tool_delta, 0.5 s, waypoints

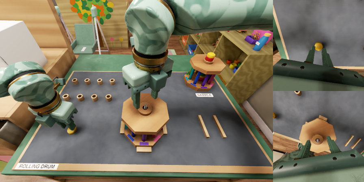R 27 265 220, 0 100 0, 83 0 56, 54. L -242 389 202, 0 100 1, 98 0 -22, 24. Base. Head 0 46. Camera 441, 0 72 69, 100 0 0

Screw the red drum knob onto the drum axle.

R621579505500500441500 L500500500 B500500500
